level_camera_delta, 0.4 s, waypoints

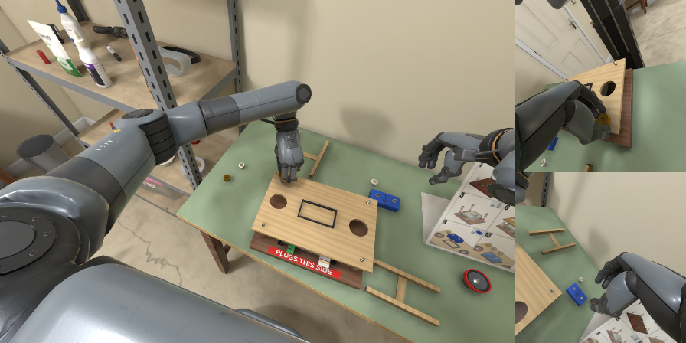R 390 411 310, 0 100 -2, 13 2 99, 30, tips 17 24 123, 26 70 124, 6 70 125, -13 40 67. L 79 560 415, 0 100 0, -26 0 97, 24, tips 18 -26 124, 25 -68 125, 6 -65 124, -14 -43 56. Base. Camera 1493, 0 80 60, 100 0 0

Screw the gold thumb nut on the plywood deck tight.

R500499499500500500501t500500500i500499500m500500500r500501499 L499500500501398501505t501502500i500498500m500496500r500501505 B500500500
